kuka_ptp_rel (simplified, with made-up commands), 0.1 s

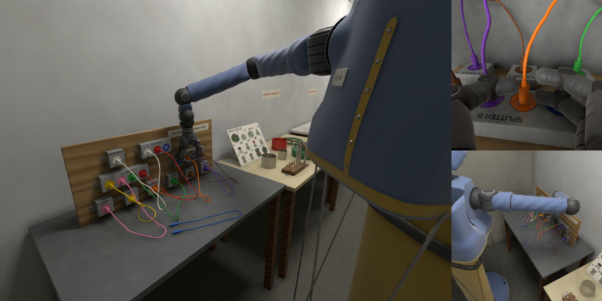R joints 79 84 -99 102 -75 -14 70, 546 -731 162, -2 -16 -99, 79 61 -11, 20, tips 0 -22 159, 15 21 160, -15 21 160. Torso joints 884. Base. Camera 501 461 610, -13 -94 -31, -99 13 0

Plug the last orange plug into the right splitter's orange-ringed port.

GRIP(23.0)
SET_thumb({thumb_x 0.0, thumb_y 1.7, thumb_z -0.3})
SET_index({index_x 0.0, index_y -1.2, index_z -0.3})
